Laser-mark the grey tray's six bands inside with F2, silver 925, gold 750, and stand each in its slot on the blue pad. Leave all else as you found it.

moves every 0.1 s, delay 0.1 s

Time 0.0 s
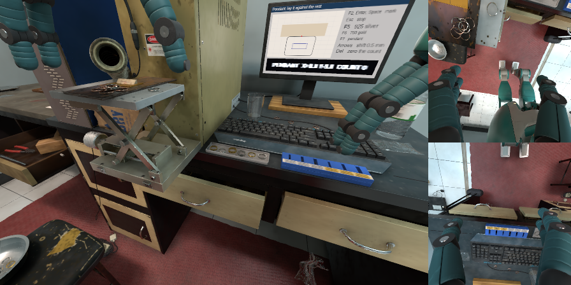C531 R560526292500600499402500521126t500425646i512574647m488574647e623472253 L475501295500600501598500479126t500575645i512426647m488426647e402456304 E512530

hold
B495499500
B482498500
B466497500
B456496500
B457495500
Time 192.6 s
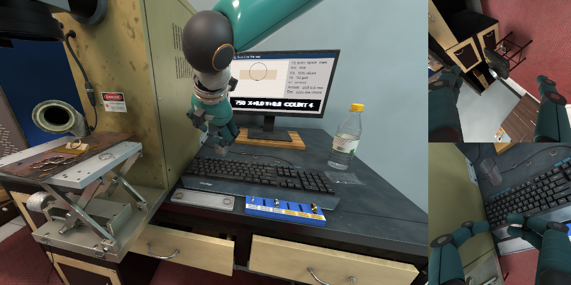C523 R493538346501578562585533458025t500476630i512518630m488518631e556455325 L430613178460557572473568432126t500575645i512426647m488426647e482517107 E466523

R472479457501486492500t500503500
R468481459502486491500t500502500
R465483461503487491500t500501499i500498499m500498499
R463485463503489491500t500502500i500500501m500499500
R460487465504491490500t500502500i500499500e443491479
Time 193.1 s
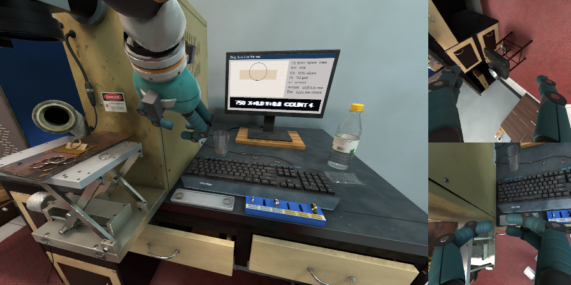C523 R476528323496576565597519483020t500480629i512516630m488517630e537449322 L430613178460557572473568431126t500575645i512426647m488426647e482517107 E466523

R457491467506492490500i500501500m500501500e440494474
R454494468506493490500
R454497470506495490500
R453496473507496490500
R453500478507496489500
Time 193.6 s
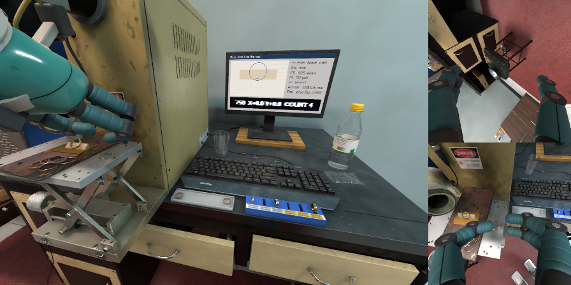C523 R452523306502569573600501497019t500481629i512517630m488517630e505447307 L430613178460557572473568431126t500575645i512426647m488426647e482516107 E466523

R455502485505496489500
R466506504501499490500
R479510523496502491500
R492512530492502495500
R499510527490501498500
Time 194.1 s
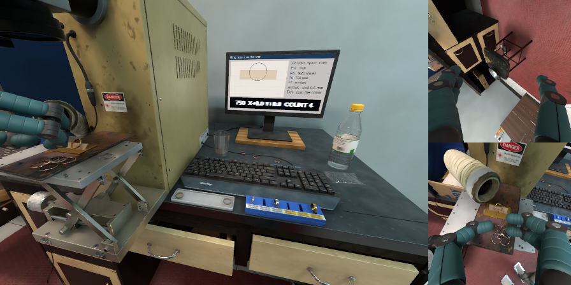C523 R434526305513566574598482499019t500481629i512517630m488517630e487455292 L430613178460557572473568432126t500575645i512426647m488426647e482517107 E466523

R501508521490499500500
R502507515491498501500
R502504508
R500501503498499500500
hold
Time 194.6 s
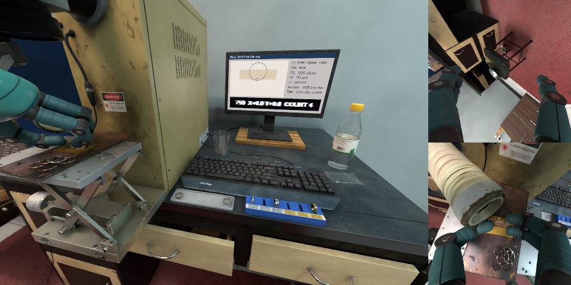C523 R434530315514576563598480503019t500481629i512517630m488517630e493458299 L430613178460557572473568431126t500575645i512426647m488426647e482517107 E466523

R500500500
hold
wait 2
R501501502
R501502505
R501503505
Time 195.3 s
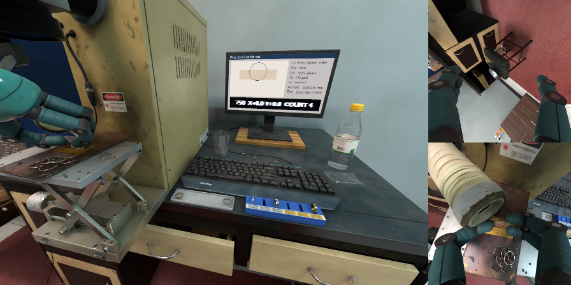C523 R434530315514577563598480503019t500481629i512517630m488517630e493458300 L430613178460557572473568432126t500575645i512426647m488426647e482517107 E466523

R501503503
hold
hold
Rm500500501
R500499500
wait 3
